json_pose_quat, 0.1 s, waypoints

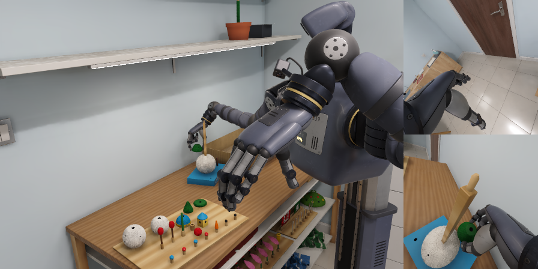R 229 -769 908, 6 21 -98, 97 -23 1, 32, tips 15 14 124, 15 77 125, 6 44 67, -10 42 59, -21 40 54. L 471 351 1249, 0 0 -100, -100 0 0, 96, tips 15 12 123, 21 -106 124, 4 -106 125, -13 -107 122, -28 -104 102. Camera 694 764 1489, -29 -91 -30, -95 32 -5
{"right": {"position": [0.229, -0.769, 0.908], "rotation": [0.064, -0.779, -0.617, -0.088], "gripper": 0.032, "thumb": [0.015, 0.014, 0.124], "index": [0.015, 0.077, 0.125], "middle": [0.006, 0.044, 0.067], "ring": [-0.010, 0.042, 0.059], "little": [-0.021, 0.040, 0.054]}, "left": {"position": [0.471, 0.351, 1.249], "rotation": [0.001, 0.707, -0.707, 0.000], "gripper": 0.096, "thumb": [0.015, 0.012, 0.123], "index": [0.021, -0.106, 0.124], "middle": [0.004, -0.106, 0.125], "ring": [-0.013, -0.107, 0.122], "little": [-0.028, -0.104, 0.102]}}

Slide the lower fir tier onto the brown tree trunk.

{"right": {"position": [0.165, -0.789, 0.873], "rotation": [0.060, -0.796, -0.596, -0.086], "gripper": 0.017, "thumb": [0.016, 0.021, 0.123], "index": [0.016, 0.070, 0.124], "middle": [0.006, 0.044, 0.068], "little": [-0.021, 0.041, 0.054]}, "left": {"position": [0.471, 0.351, 1.248]}}
